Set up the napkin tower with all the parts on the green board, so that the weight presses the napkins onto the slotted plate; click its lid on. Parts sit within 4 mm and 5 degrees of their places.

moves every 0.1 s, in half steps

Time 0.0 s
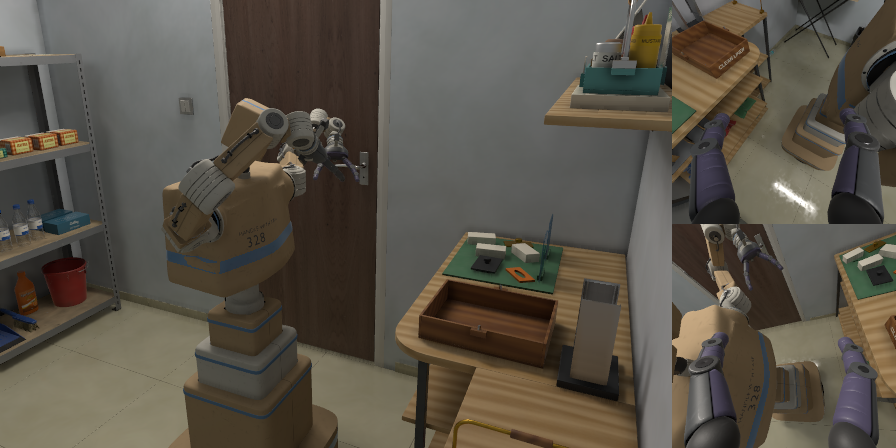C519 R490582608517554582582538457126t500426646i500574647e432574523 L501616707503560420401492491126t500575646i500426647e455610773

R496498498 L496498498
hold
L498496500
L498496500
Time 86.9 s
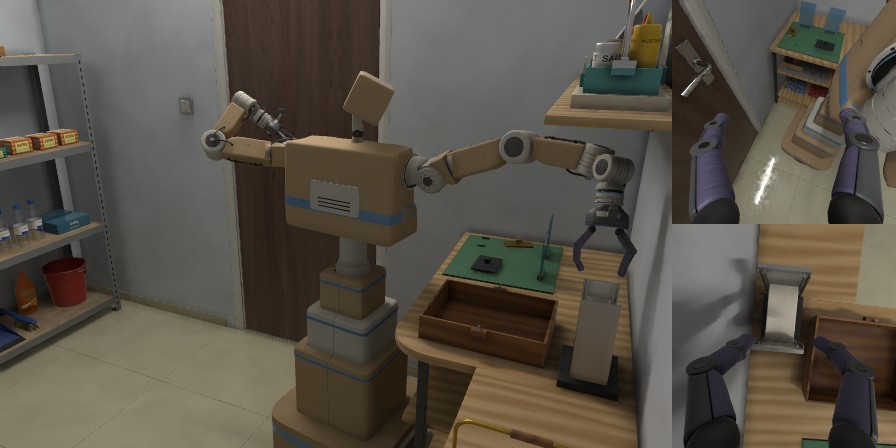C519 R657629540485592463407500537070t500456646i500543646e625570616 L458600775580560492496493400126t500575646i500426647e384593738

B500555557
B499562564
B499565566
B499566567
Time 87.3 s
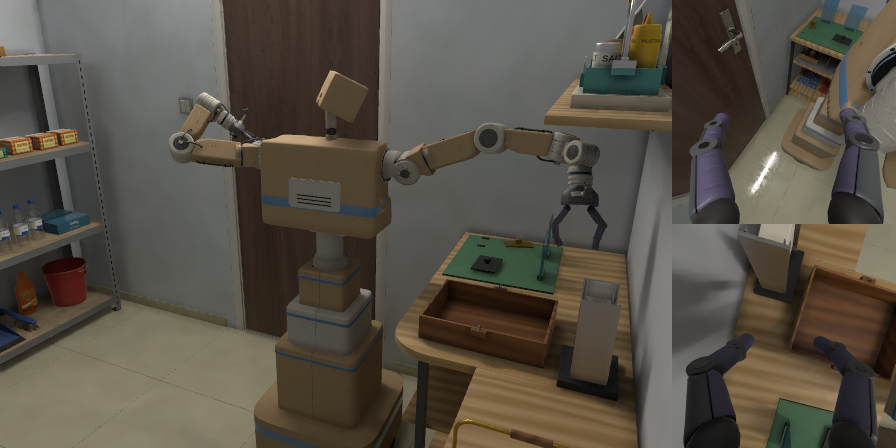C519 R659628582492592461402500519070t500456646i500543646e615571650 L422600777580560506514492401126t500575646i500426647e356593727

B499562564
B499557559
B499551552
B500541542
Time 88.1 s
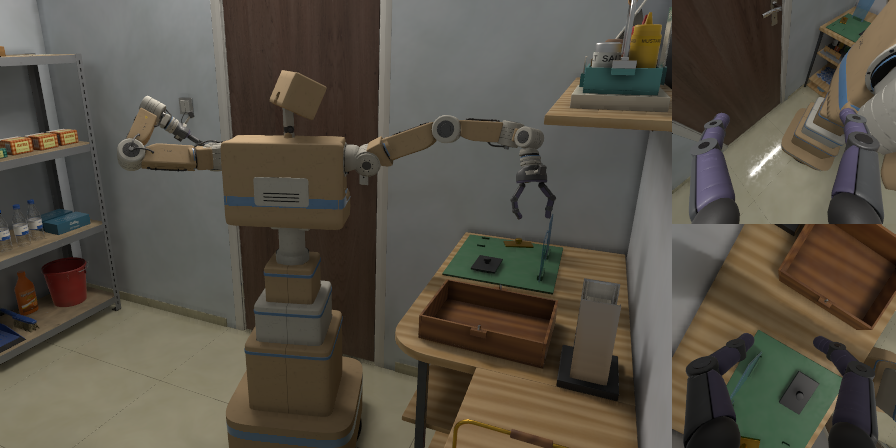C519 R651628635502592460400500496070t500456646i500543646e594572691 L375601769577559525536492407126t500575646i500426647e323593706

hold
hold
hold
hold
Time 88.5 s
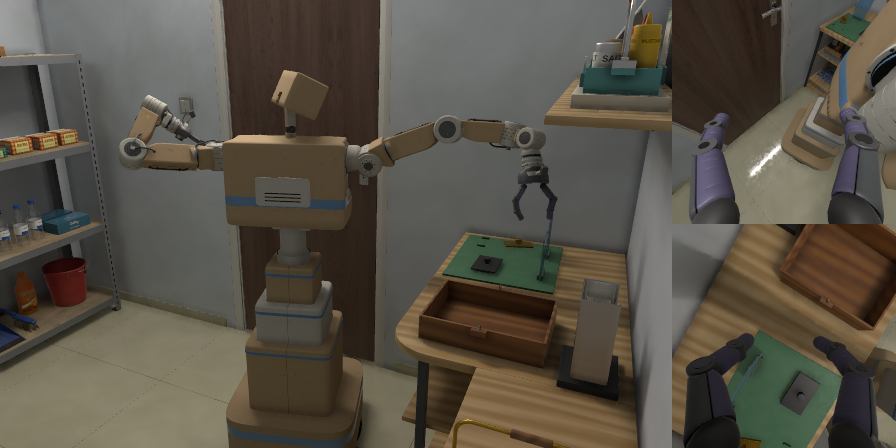C519 R652628634502592460400500496070t500456646i500543646e594572690 L376600769576560525536492407126t500575646i500426647e323593706

hold
hold
R500498511498496499500t500512500i500488500
R504500523498490499500
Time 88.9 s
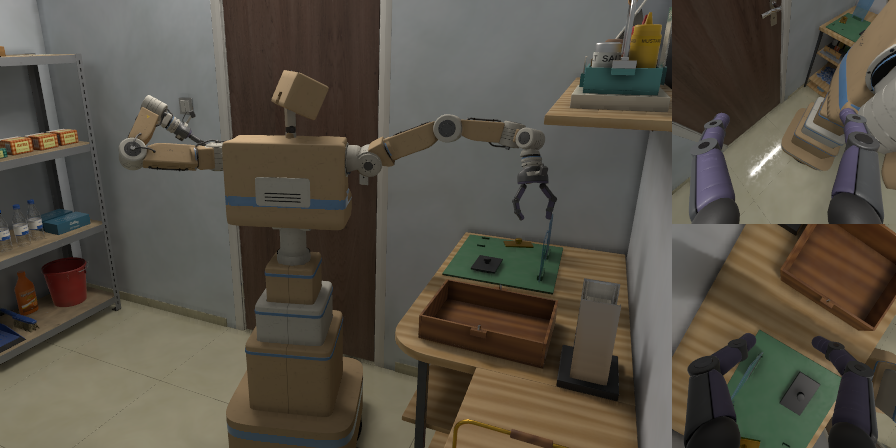C519 R652628635503591459400500494059t500462646i500538647e594571691 L376600769576560525536492407126t500575646i500426647e323593706

R510504547496482499500t500512500i500488500
R515508566493474497500t500504499i500494499
R518510582491468496500t500514497i500480495
R520512587493464497500t500504499i500494499
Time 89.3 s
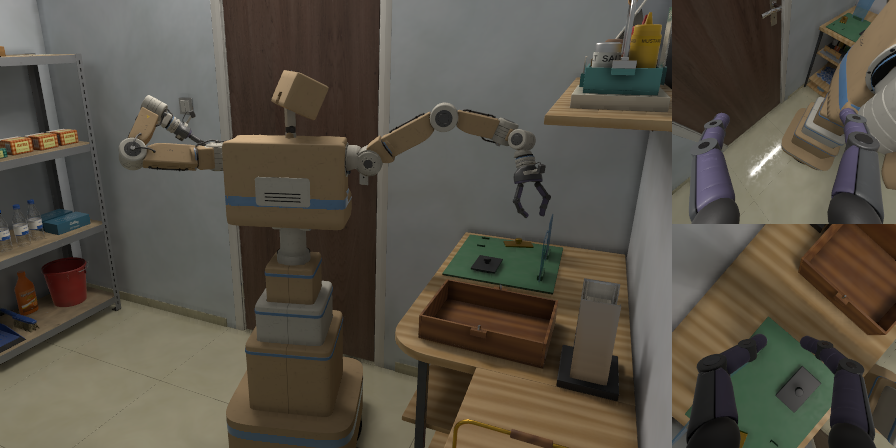C519 R656631650513589456403501475031t500475644i500523644e591562697 L376600769576560525536492407126t500575646i500426647e323593706

R521514591493462497500t500512497i500483495
R521514591493462497500t500495502i500507503
R521514590493464495500
R521514590494464493500i500511503
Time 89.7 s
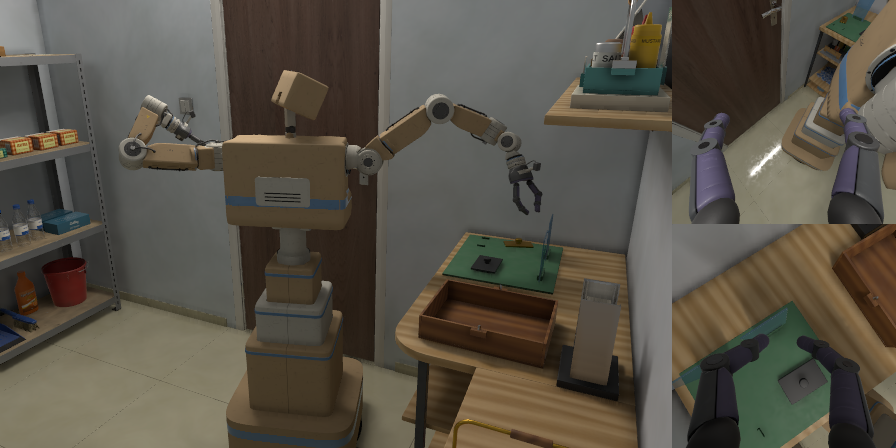C519 R661635669527585456414501449035t500473646i500525646e587556705 L376600769576560525536492407126t500575646i500426647e323593706

R522516588494464493500
R523516586494464493500
R522518588495462492500
R522516588495462492500
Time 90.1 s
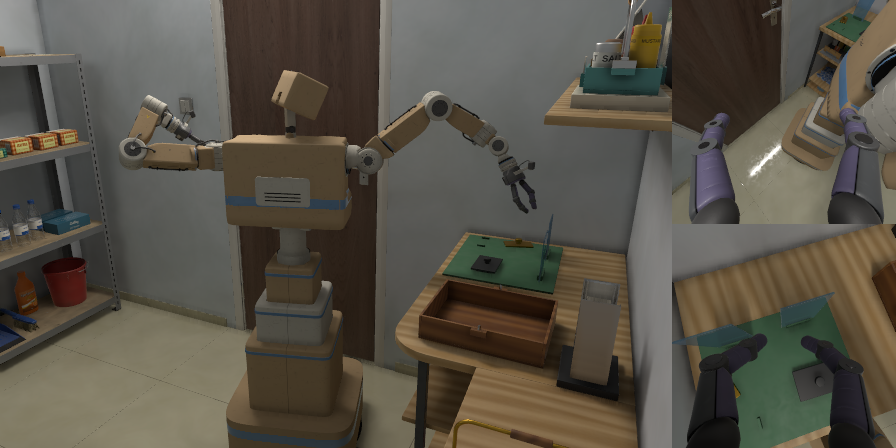C519 R667639688543581461431502428040t500472646i500528646e586555711 L376600769576560525536492407126t500575646i500426647e323593706

R521516585495464492500
R521516585495462492500
R520516587497462490500
R521516585497464490500
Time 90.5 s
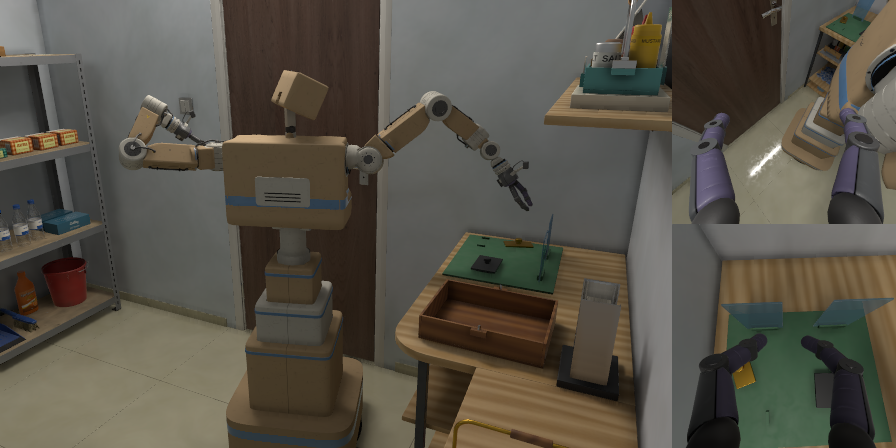C519 R672642707557577472453503412040t500472646i500528646e586556717 L376600769576560525536492407126t500575646i500426647e323593706

R524518584495464492500
R523518586495462492500
R523522586495462492500
R521530581497464492500
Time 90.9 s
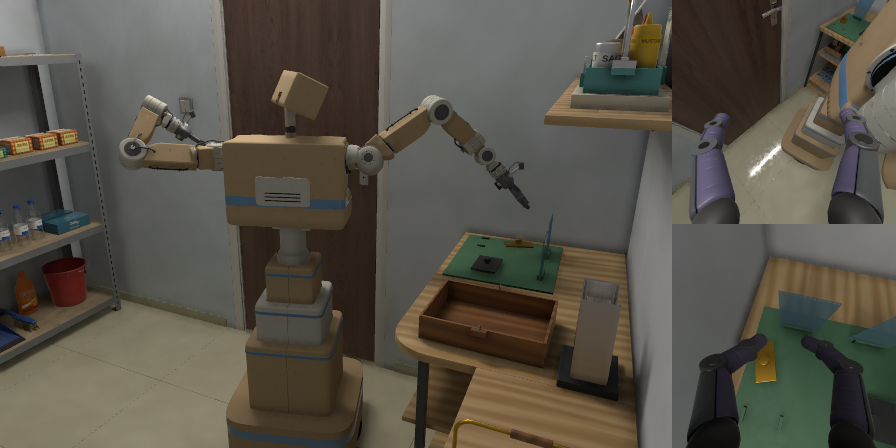C519 R677647726567572485478500402040t500472646i500528646e588560723 L376600769576560525536492407126t500575646i500426647e323593706

R515558555498476495500
R507586526500488496500
R502596507
R498586499
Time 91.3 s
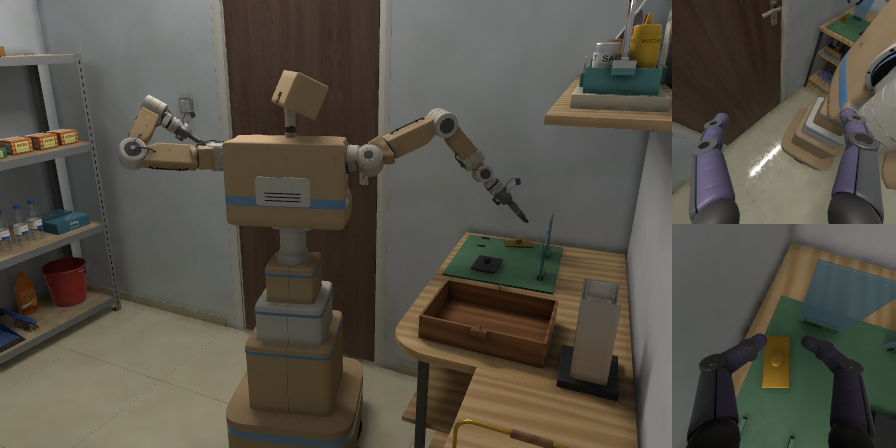C519 R679665732570571490486500401040t500472646i500528646e594571726 L376600769576560525536492407126t500575646i500426647e323593706

R497562497
R499538497
R499516497
R499502497500498500500
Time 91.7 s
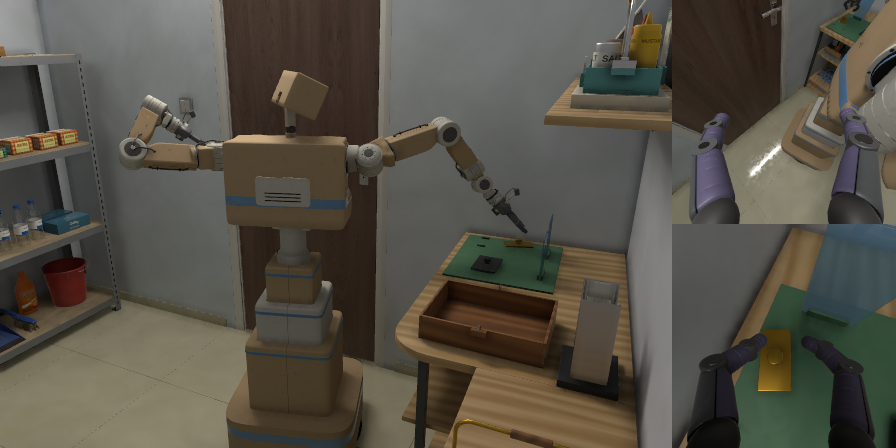C519 R679673732570571490486500401040t500472646i500528646e597579727 L376600769576560525536492407126t500575646i500426647e323593706

hold
hold
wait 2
R493500508
R487506517
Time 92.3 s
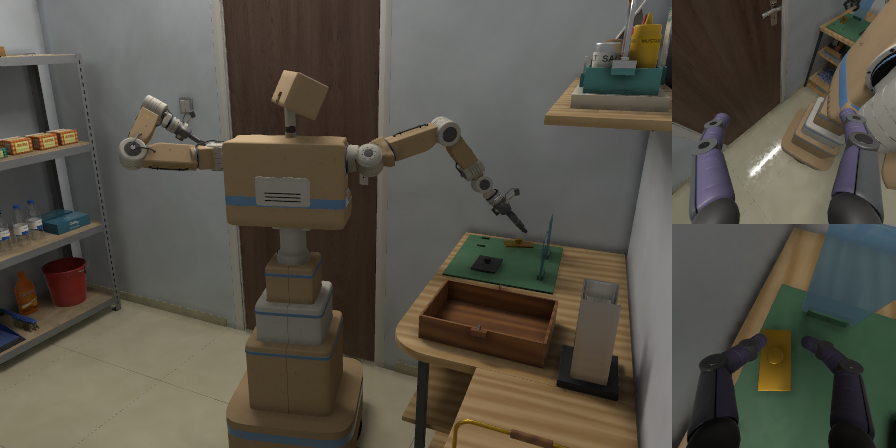C519 R679673733570571491487500401040t500472646i500528646e597579727 L376600769576560525536492407126t500575646i500426647e323593706

R487524517502498501500
R490542509
R495548502
R498544499
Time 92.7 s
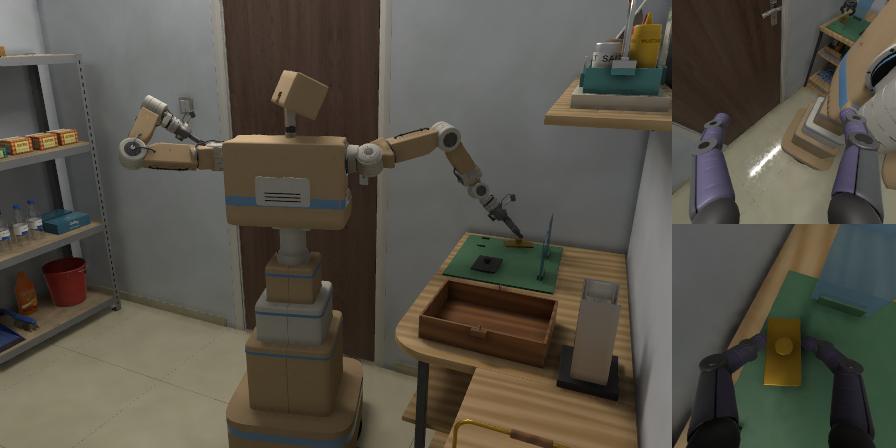C519 R677681735570571491488500401040t500472646i500528646e598585728 L376600769576560525536492407126t500575646i500426647e323593706

R499530497
R499520497
R498506499
hold
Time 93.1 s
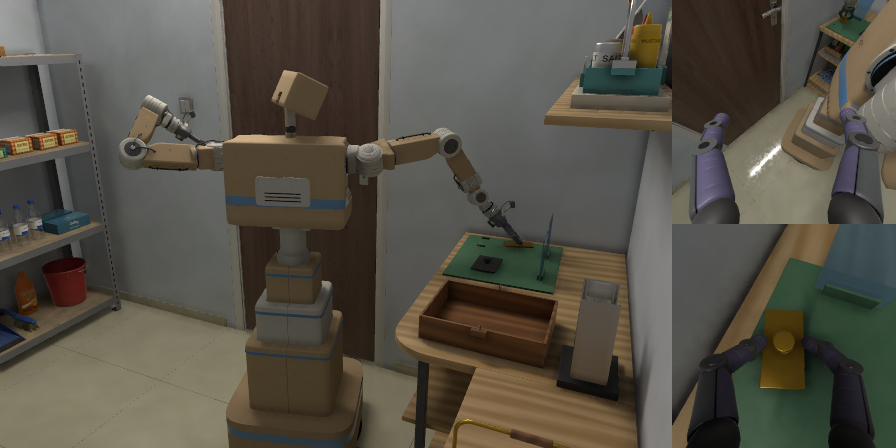C519 R677686735570571492488500401040t500472646i500528646e599590728 L376600769576560525536492407126t500575646i500426647e323593706

hold
hold
R499498497t500505500i500495500
hold
Rt500505500
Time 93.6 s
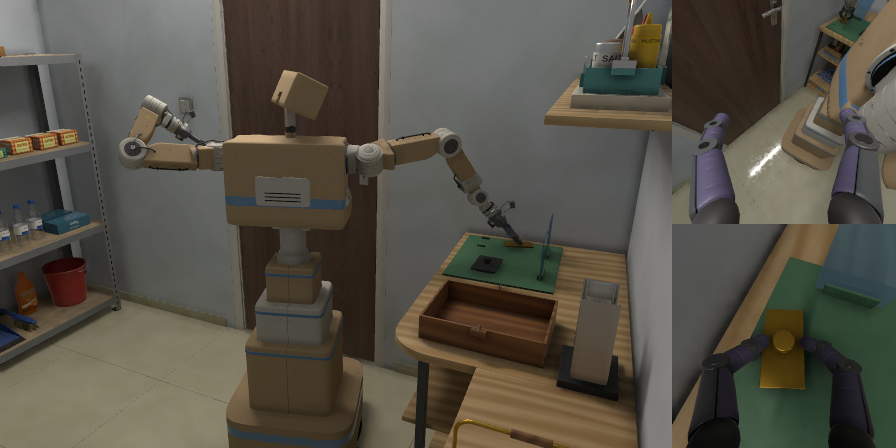C519 R677686735570571492488500401033t500475646i500525646e599590728 L376600769576560525536492407126t500575646i500426647e323593706

Rt500505500i500495500
Rt500505500i500495500
Rt500505500
Rt500500499i500495500
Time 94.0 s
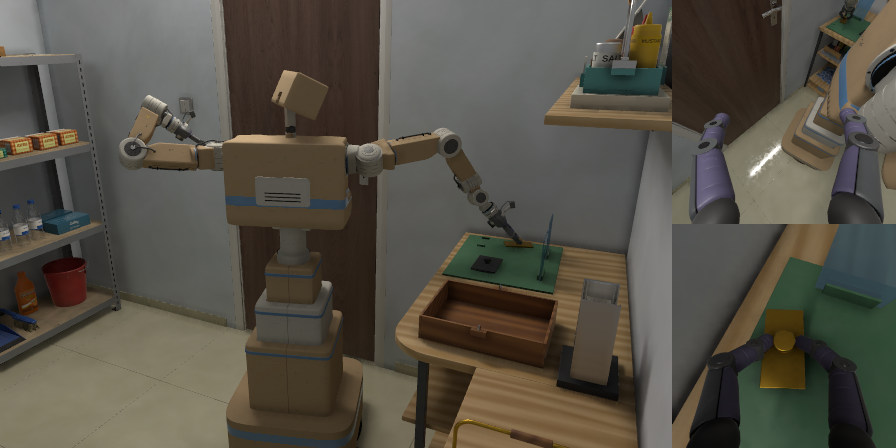C519 R677686735570571492488500401023t500480646i500520647e599590728 L376600769576560525536492407126t500575646i500426647e323593706

Rt500501500i500499500
Rt500512496i500483494
Rt500524489i500469484
R498494499t500531483i500459474
R498486499i500460475
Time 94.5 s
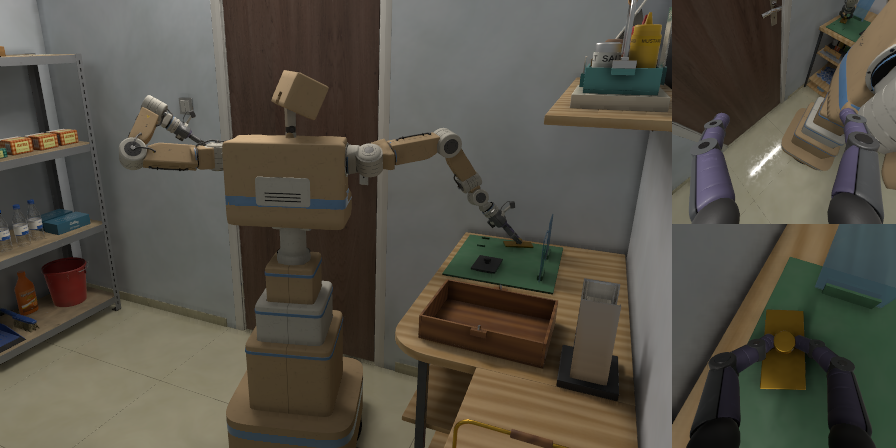C519 R677686735570571492488500401018t500483645i500518646e599590728 L376600769576560525536492407126t500575646i500426647e323593706

R498472499t500529485i500459475
R500450500
R497430501
R496406500
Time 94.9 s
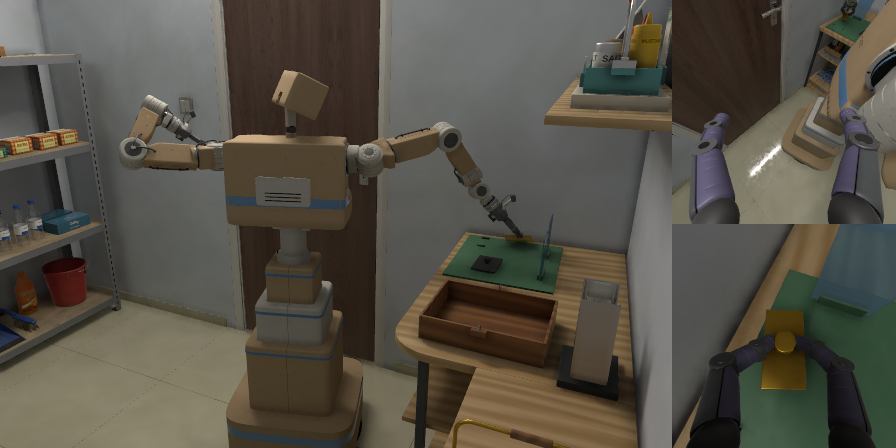C519 R677678735570571492488501401018t500483645i500518646e598582727 L376600769576560525536492407126t500575646i500426647e323593706

R498390499
R499382497
R497386497498498499500
R494404489498488499500
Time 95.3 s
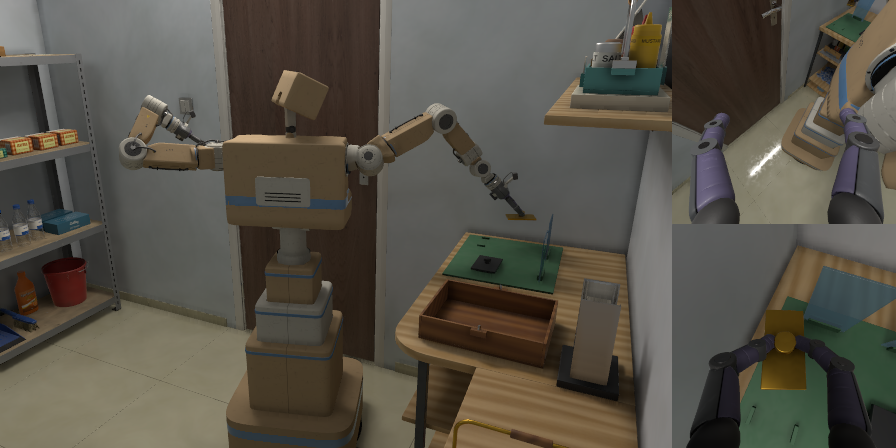C519 R677656735570571492489500401018t500483645i500518646e592565725 L376600769576560525536492407126t500575646i500426647e323593706

R489422479500476500500
R484448470500468500500
R481466467500464500500
R481476467500462500500
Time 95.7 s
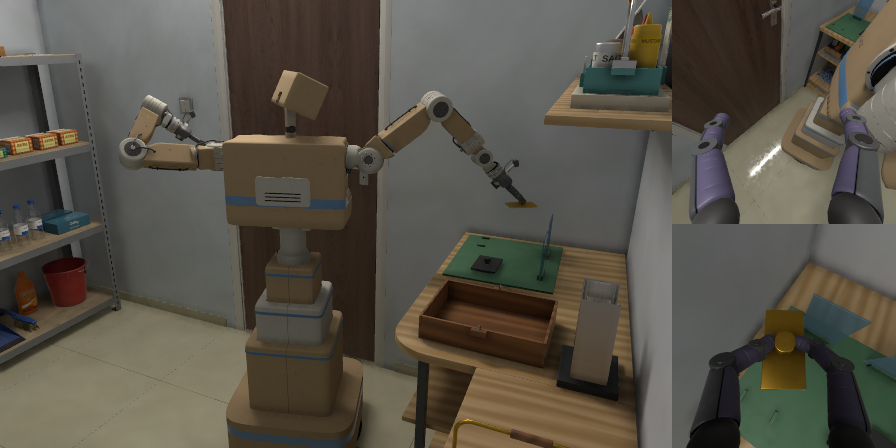C519 R674644730570571507510500401018t500483645i500518646e586555713 L376600769576560525536492407126t500575646i500426647e323593706

R482476469501462498500
R482476469501462498500
R482476468500462500500
R482476468500462500500
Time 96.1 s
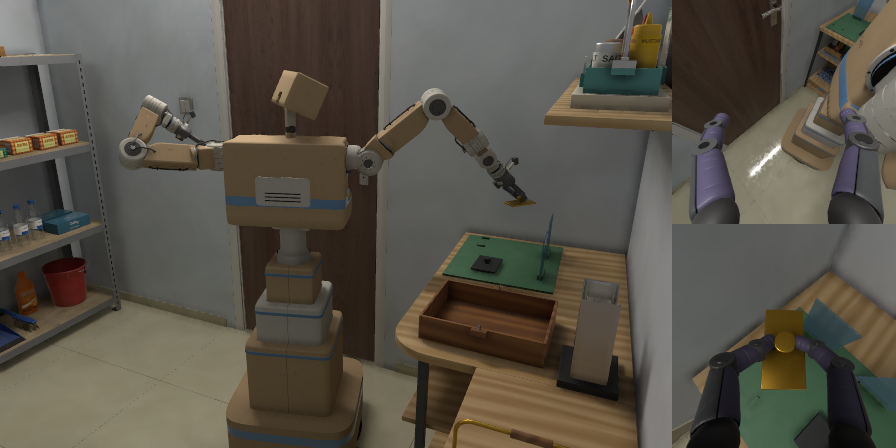C519 R670640724566571526537500407018t500483645i500518646e583552701 L376600769576560524536492407126t500575646i500426647e323593706

R482474468500462500500
R482474468500460500500
R482476469500462500500
R484478470500462500500
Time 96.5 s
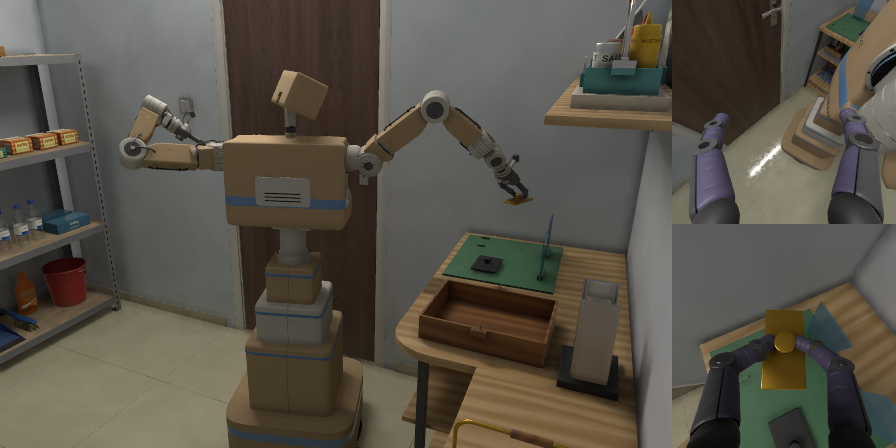C519 R667636718555571544562500421018t500483645i500518646e582553690 L376600769576560525536492407126t500575646i500426647e323593706

R484476470500462500500
R484476470500462500500
R484476470500462500500
R484476470500464500500
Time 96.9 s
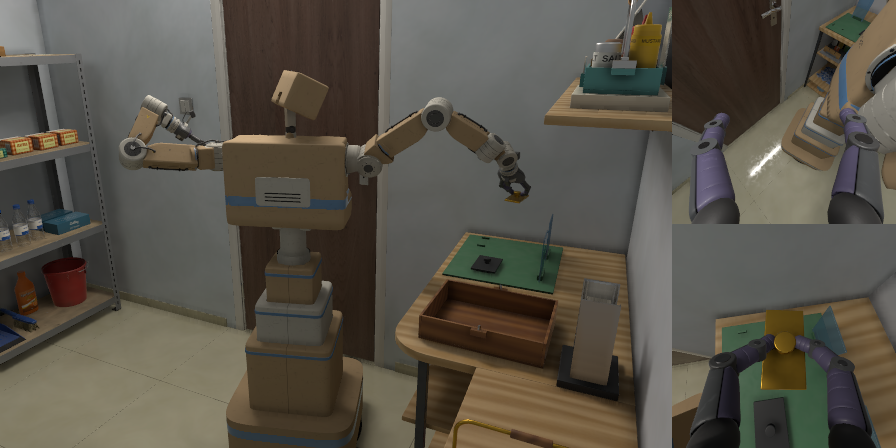C519 R663632712541571557581500442018t500483645i500518646e582559681 L376600769576560525536492407126t500575646i500426647e323593706

R483476472500462500500
R485478473500462500500
R485478473500462500500
R487478473500466500500
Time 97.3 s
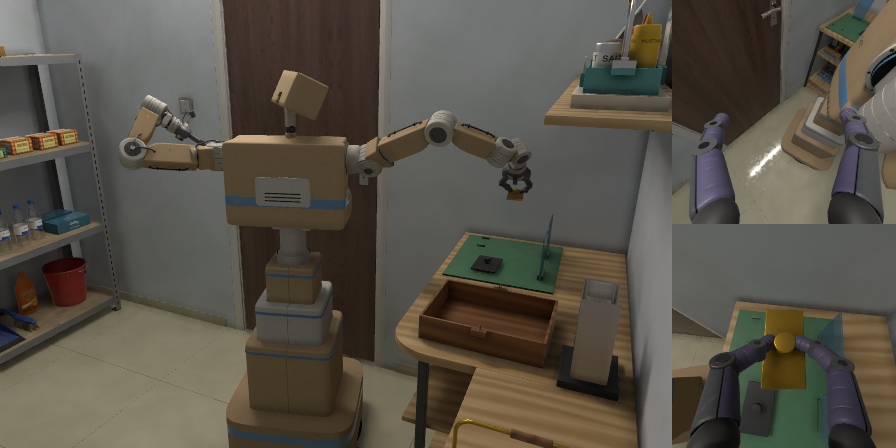C519 R659628706523571566594500467018t500483645i500518646e584570672 L376600769576560525536492407126t500575646i500426647e323593706

R487480478500470500500
R489484485500476500500
R492488493500486500500
R494490498
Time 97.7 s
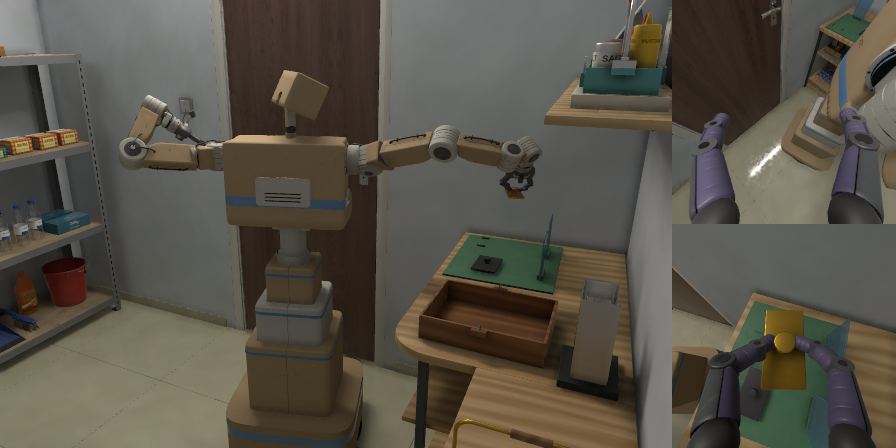C519 R657626702512571569599500483018t500483645i500518646e587580669 L376600769576560525536492407126t500575646i500426647e323593706

hold
hold
hold
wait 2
R499496502
